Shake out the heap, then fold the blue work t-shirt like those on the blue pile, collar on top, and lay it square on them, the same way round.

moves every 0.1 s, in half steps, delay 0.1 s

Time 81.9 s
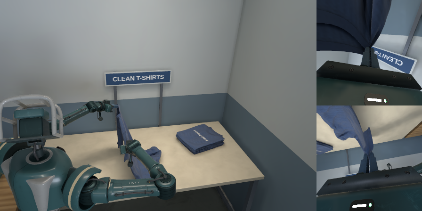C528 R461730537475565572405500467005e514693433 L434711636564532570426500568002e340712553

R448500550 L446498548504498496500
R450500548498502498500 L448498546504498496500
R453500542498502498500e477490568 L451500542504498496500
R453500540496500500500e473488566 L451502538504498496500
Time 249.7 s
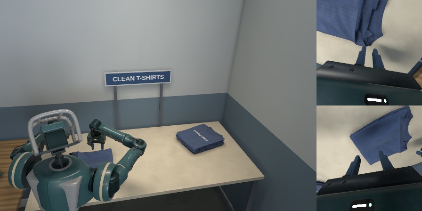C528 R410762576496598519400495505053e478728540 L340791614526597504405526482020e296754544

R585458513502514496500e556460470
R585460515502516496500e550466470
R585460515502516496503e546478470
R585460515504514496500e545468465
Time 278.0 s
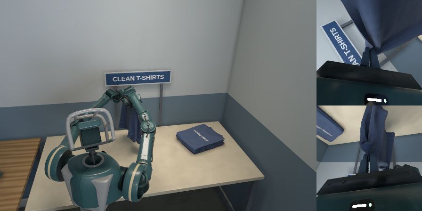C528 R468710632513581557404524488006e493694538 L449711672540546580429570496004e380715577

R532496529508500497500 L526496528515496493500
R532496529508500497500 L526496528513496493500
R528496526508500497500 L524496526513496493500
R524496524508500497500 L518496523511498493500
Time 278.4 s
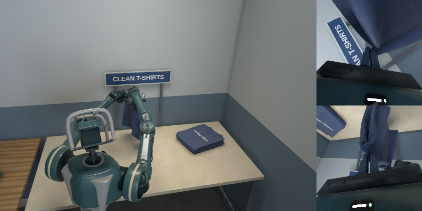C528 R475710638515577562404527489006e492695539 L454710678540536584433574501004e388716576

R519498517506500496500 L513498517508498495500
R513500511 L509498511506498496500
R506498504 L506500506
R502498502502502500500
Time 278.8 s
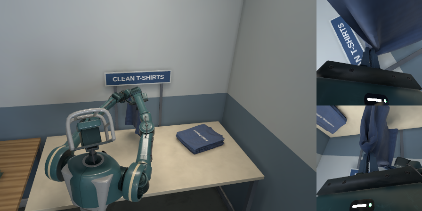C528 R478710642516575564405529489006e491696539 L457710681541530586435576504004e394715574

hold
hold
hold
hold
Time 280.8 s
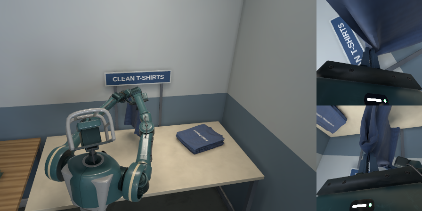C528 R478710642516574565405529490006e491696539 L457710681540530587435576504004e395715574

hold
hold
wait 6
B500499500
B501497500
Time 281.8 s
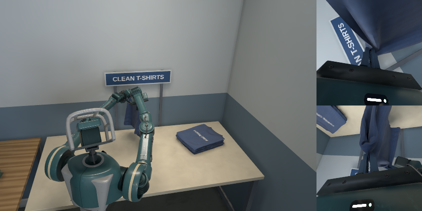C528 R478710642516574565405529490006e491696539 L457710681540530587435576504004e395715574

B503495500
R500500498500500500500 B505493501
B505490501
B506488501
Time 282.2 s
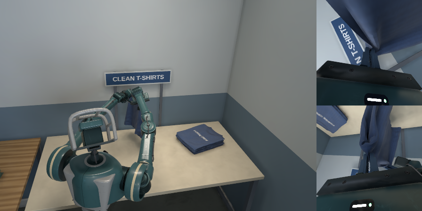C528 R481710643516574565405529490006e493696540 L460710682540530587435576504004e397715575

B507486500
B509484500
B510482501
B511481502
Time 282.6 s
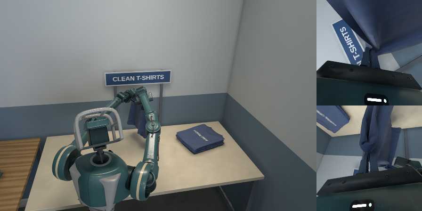C528 R488710644516574565405529490006e500696541 L467710684540530587435576504004e404715576

B511479501
B512477501
R502498498 B514475501
B515473502
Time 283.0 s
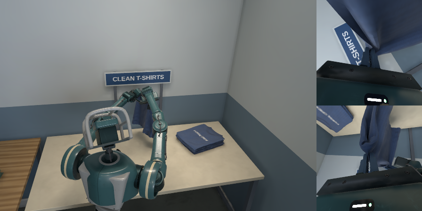C528 R497710647515574565405529489006e510696544 L476709686540530587435576504004e413715578

B515471502
B516470501
B517469501
B518467502
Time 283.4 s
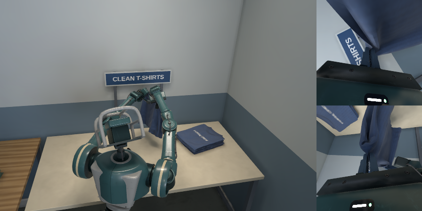C528 R511709650515574565405529489006e523696547 L490709689540530587435576503004e427715581

B518466502
B519465502
B519464502
B520463502
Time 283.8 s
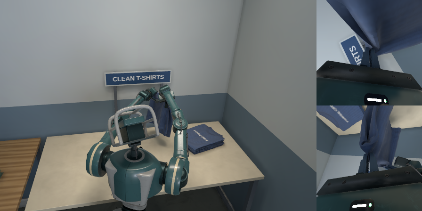C528 R527709654515574565405529488006e539696551 L505709693539530587435576503004e442715585

B520462502
B521462502
B521461502
B522460502
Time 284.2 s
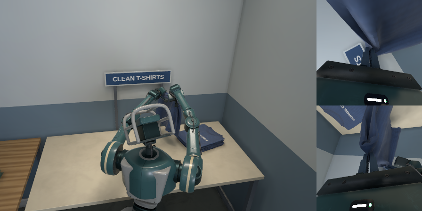C528 R544710659514574565405529488006e557696556 L522709698538530587435576503004e460715589

B522460502
B522460502
B521460502
B522459502
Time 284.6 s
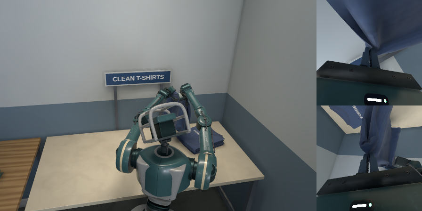C528 R562710664514574565405529487006e576696561 L540710703538530588435576502004e479715593

B522459502
B522460502
B521461502
B521461502
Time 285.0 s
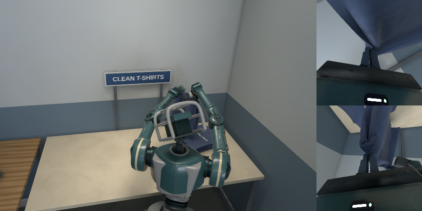C528 R581710669514574565405529487006e595696567 L559710708537530588435576502004e498715598

B521461502
B521462502
B520463502
B519464502
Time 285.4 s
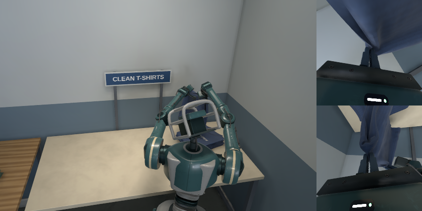C528 R598710674513574565405529486006e613696572 L576710713537530588435576501004e516715603

B519465502
B519465502
B518467502
B517468502
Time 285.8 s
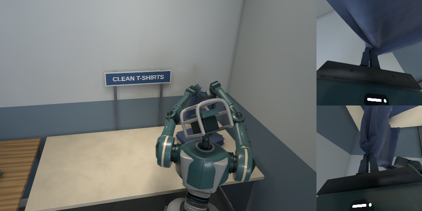C528 R614710679513574566405529485006e630696577 L591710718536530588435576501004e532715607

B516470501
B515471501
B515473501
B514474502
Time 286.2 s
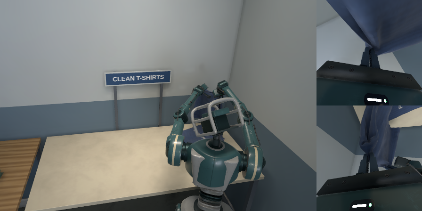C528 R628710683512574566405529485006e644696581 L605710721536530588435576501004e546715611

B513476502
B512478501
B511480501
B510482501
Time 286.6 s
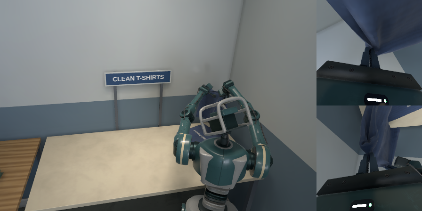C528 R638710686512574566406529485006e656696584 L615709725536530589435576501004e558715614

B509484501
B508486501
B506487500
B505489500
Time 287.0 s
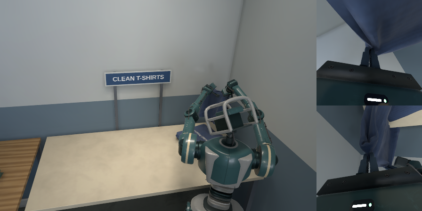C528 R645710688512574566406529484006e663696587 L622710727535530589435576500004e565715616

B504492500
B503495501
B502497501
hold
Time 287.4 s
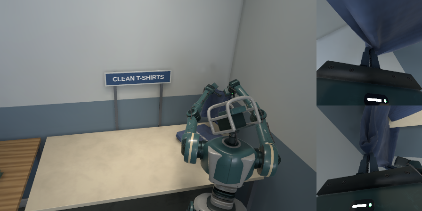C528 R648710689512574566406529484006e667696588 L625710728535530589435576500004e569715617

hold
hold
R500500500 L500500500
R500500500 L500500500
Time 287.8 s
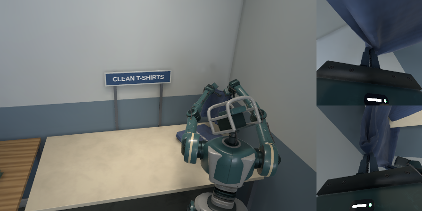C528 R648710689512574566406529484006e668696588 L625709728535530589435576500004e569715617

hold
hold
hold
hold
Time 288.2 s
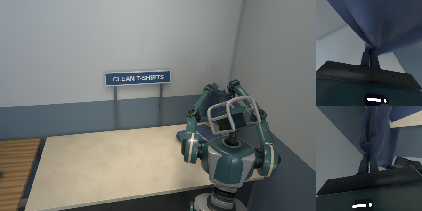C528 R648710689512574566406529484006e667696588 L625710728535530589435576500004e569715617

hold
hold
hold
hold
hold
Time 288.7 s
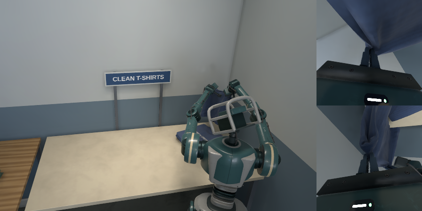C528 R648710689512574566406529484006e667696588 L625710728535530589435576500004e569715617

hold
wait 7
R504500498 L506502500
R508504497 L512506499502502498500
R514510495500502498500 L520510498504502496500
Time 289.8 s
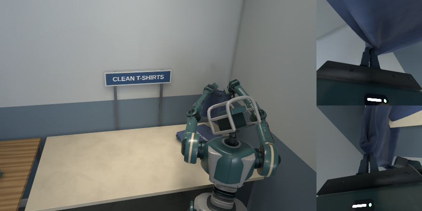C528 R649710689512574566406529484006e668696588 L626710728535530589435576500004e570715617

R516512495 L524514498504502494500
R519516493500502498500 L528518498505504492500
R521520494 L530522498507506492500
R516524495500502498500 L526524500507504492500
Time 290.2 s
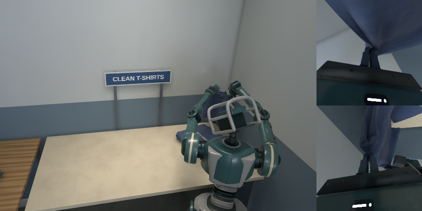C528 R652713688514574566406530485006e674697588 L631713727538526589438579504004e571718617

R512526495498502498500 L522528502504504494500
R508530497498502496500 L518530503504502496500
R508534499 L516536503504502496500
R506538498500502498500 L516540503
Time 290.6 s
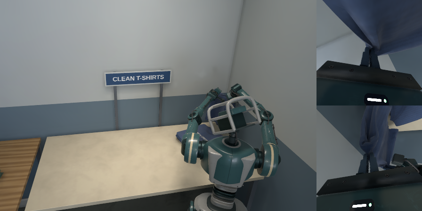C528 R655719687516574565406532487006e680699588 L636719727542521588442581509004e572723617

R506540498500502498500 L514542505502500496500
R504536498498500496500 L510536503502500496500
R502530496 L504530502
R496522496 L498520500496500500500
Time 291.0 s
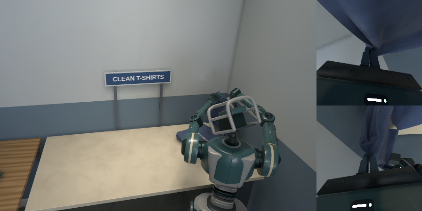C528 R656727687518574564407534487006e683703588 L639727728543518588444582510004e575728617

R492514493 L490514495492502503500
R485510489498498500500 L479510488490502505500
R475508486 L469508484488500505500
R467508483498498502500 L461508481488500503500
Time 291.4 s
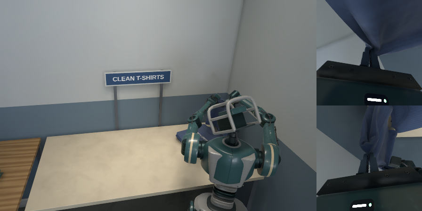C528 R655731686518575564407534486006e685704589 L637731726544524587442581507004e571729617

R465506481498496502500 L458506479488502503500e435506507
R465506481 L456508477488502505500
R465506481498498502500 L458508477487500507500
R467508483496496502500 L462510479488500505500
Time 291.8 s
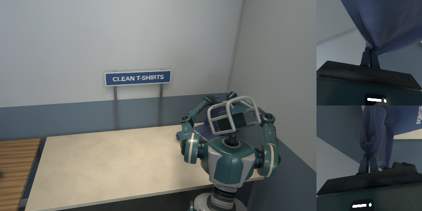C528 R648733682516576563407533484006e684704589 L628733722543533584440580500004e558731619

R469510484496496502500 L465510481488502505500
R469512484496496504500 L465512481486502505500
R469512484496496504500 L465512481486502505500
R469514484496496504500 L465512483488502503500
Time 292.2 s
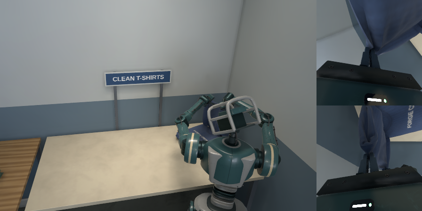C528 R641735679513578561407530481006e682704589 L620735718542543580436577493004e549732619

R467514483494496504500 L467512483488500503500
R467514483494496504500 L467514483488500505500
R469514484496496504500 L467514483488502505500
R471516484496496504500 L469516484488502505500
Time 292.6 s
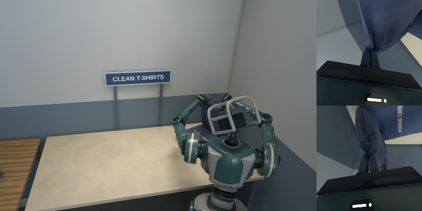C528 R634738675509581558407527477006e680705590 L613738714541551575434574486004e543732618

R471516486496494502500 L467516483490500503500
R471516486494496502500 L469518484490500503500e470496494
R471518484494496504500 L469520484490502503500e472498494
R471520484494496504500 L469518484490502503500
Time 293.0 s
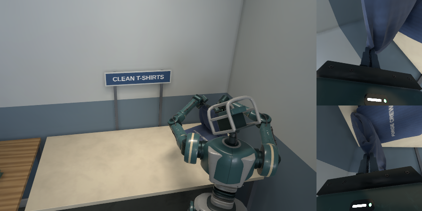C528 R627742672506583555407524473006e679706591 L606742710540558571432571481004e537733617

R473522486494496502500 L471522484490502501500
R473522486494496502500 L471522484490500501500
R473522486496496502500 L471522486490500503500
R473522486496496504500 L473522484490502503500
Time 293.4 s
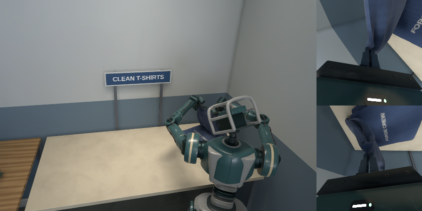C528 R621746669503586552407521469006e676708591 L599746707540564566431568476004e531734616

R473522486494496504500 L471524484490502503500
R473522486494496502500 L471524486490502501500
R473524486494496502500 L471524486492500501500
R473524484 L473524486492500503500
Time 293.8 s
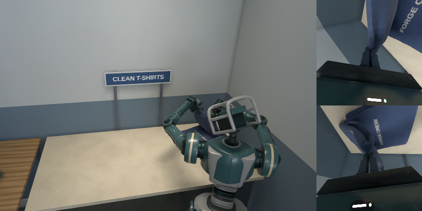C528 R615751666500588548408518466006e674710592 L593751704540569560429565472004e527736614

R473524486496498504500 L473524486492500503500
R473526486494496504500 L473524486492502503500
R473526486494496502500 L473526486492502503500
R473524486494496502500 L473526486492500503500
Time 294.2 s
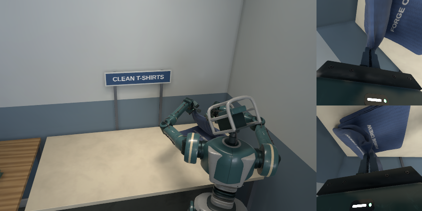C528 R609757663497589545408515463006e671713593 L587757700539574556427561469004e523737612

R475526486494496502500 L475526484492500501500
R475526486496496502500 L475526486492500501500
R475526486496496504500 L475528486494500504500
R475526484494496504500 L475528486494502504500
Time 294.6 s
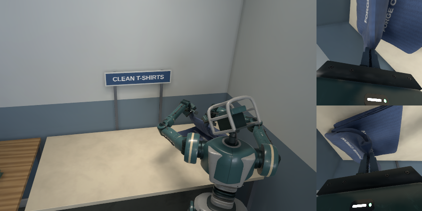C528 R604762660495591541409513460006e668716594 L581762697538577551426558466004e519739610

R475528486494498502500 L475526486492502503500
R475528488494498502500 L475526488492500503500
R475528488494496502500 L475528488492500503500
R477528486494496502500 L479528486492500503500e487502491
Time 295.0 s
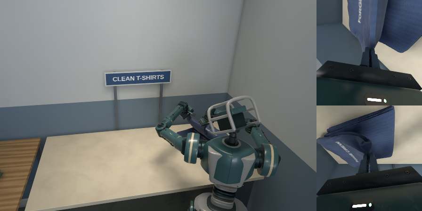C528 R598768657493593537410509458006e665719594 L576768695536581547425555463004e516741608

R477528486496498502500 L479528488494500504500e487502491
R477528486496498502500 L477530488494500504500e487502491
R479530488494498502500 L477530488492502501500
R481528490494498502500 L481526488492502501500
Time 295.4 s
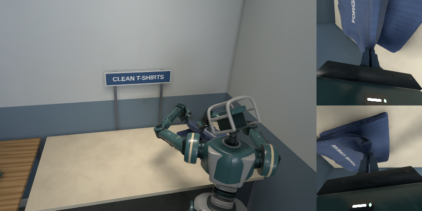C528 R593775654491594533410507456006e661723594 L571775692534584542423551461004e513741606

R483522491496496502500 L483524491494500504500
R488516493 L487518493
R490512495498498502500 L492512495498500502500
R494506498 L496506498
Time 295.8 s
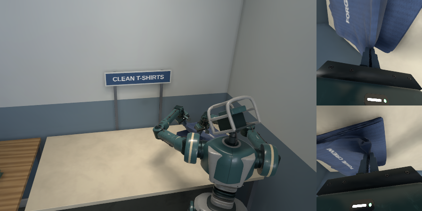C528 R590780652490595530411505454006e658726594 L567780690533586538422548459004e511743604

R498502498
hold
hold
hold
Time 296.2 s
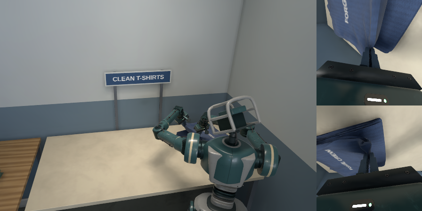C528 R589781652489595529411504454006e658726594 L567781690533586538422548459004e511743604

hold
R496502498 L498502498
R494506498 L494506496498500500500
R490510495498500500500 L490510493498500498500
R487514491498498500500 L488512493498500498500
R485516489 L487516493498500498500
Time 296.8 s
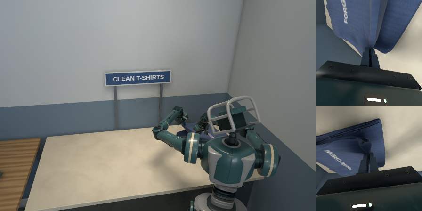C528 R588782651489595529411504454006e657727594 L566782689534586537423548459004e510743603

R483518489498498502500 L485520491498502498500
R483520491 L485520489498502496500
R485520491498498500500 L485520491
R485522489 L485522491498500498500
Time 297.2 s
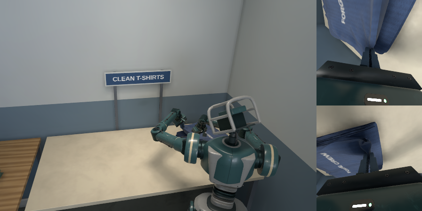C528 R584786649488595527412503453006e654729593 L563786687536586536423549459004e507745601

R485522489498498502500 L487522491496500498500
R485522491 L487522491498502496500
R487522493500498502500 L487520493498502496500
R487522491500496502500 L487522491498500496500
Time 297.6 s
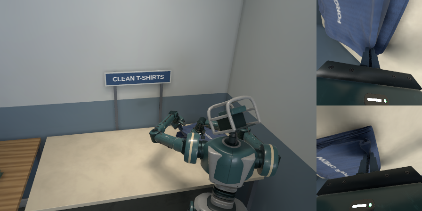C528 R581791647488596526412502452006e652732593 L560790685538586535424551459004e505747599

R487522491 L487522493498500494500
R488520493 L488522493498502494500
R490518493498498502500 L490518495
R492516493 L494514496498500498500
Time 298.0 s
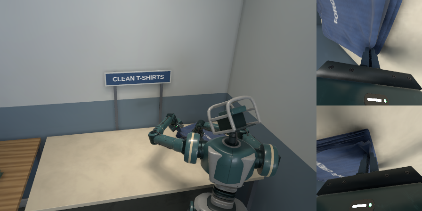C528 R578795645487596526413501450006e650734592 L557795683542584533426553459004e503749596

R494514496 L494510496
L496508498
hold
hold
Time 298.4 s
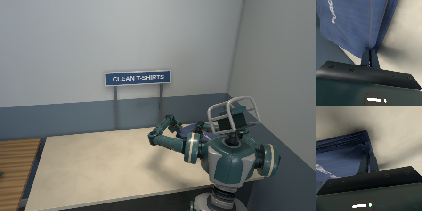C528 R578797644486596526414501450007e649735592 L556797683544584533427554459004e503749595

hold
hold
R498500498 L498498500
R496496498500500502505 L498494500498500500510
R494494498500498504500 L496492498498500500507
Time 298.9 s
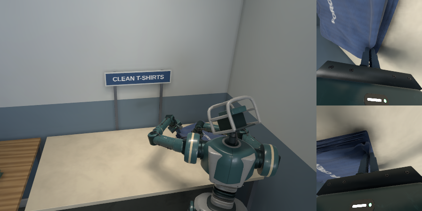C528 R578796644486596526414501450007e649735592 L556797683544584533427554459004e503749595

R492494497500498504517 L492492497500500500522
R494494498502500506500 L490492495
R492494495502500506500 L490494495
R494496496 L494496498
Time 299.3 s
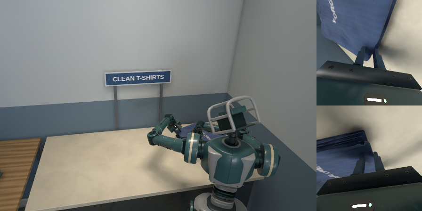C528 R576795644482595526414498449026e651735592 L554795682544584533427554459026e501748594

L498498498
R500500500
hold
hold
R500500500 L500500500
